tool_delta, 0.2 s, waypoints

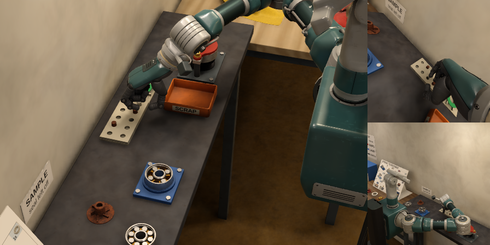R -91 975 1124, -3 99 -11, -100 -4 -7, 10, tips 18 29 106, 18 65 108, 6 43 74, -10 40 66, -21 39 59. Camera 1025, 0 67 74, 100 -1 0

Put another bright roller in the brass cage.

R455512502501500488500t500500500i500500499m500500500r500500500l500500500
